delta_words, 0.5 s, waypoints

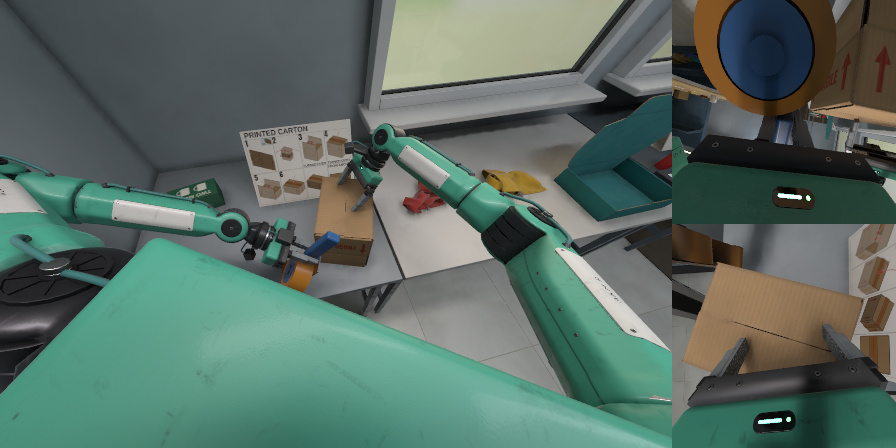R 39 551 482, -50 84 -20, -37 0 93, 110. L -58 534 256, 84 53 -12, 11 4 99, 22. Base. Camera 1564, 0 83 55, 100 0 0

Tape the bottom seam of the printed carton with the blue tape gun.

R right 1 down 7 tipaway 1 close 1 L right 70 up 67 near 1 tipnear 1 ccw 3 tipright 18 close 21 B500500500
